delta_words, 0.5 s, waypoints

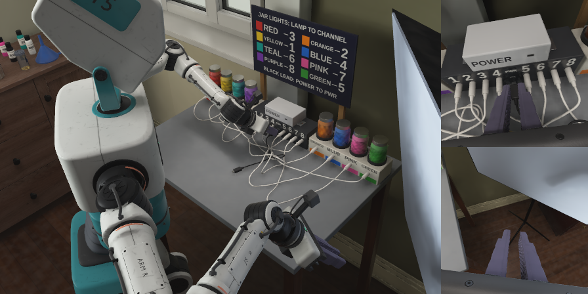R 188 848 632, 62 76 17, 27 0 -96, 17. L 100 974 1288, 50 71 49, 69 1 -72, 14. Base. Camera 1801, -5 62 78, 100 9 0

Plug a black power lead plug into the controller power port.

R right 0 L right 4 away 3 tipaway 0 close 14 B500500500
